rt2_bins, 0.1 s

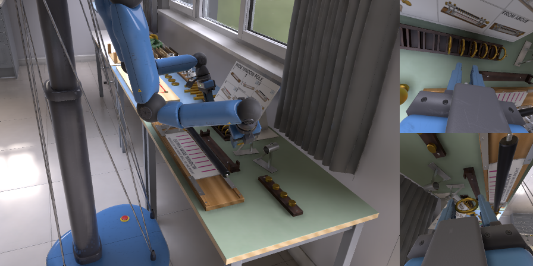R 437 -345 196, 27 54 -79, -96 15 -22, 50. L 544 154 120, 21 -24 -95, 0 -97 25, 22. Base. Camera -132 -1263 781, 36 81 -46, 92 -38 4

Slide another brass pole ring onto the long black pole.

0 125 110 122 107 129 128 135 134 135 125 140 128 128 196 128 128 128
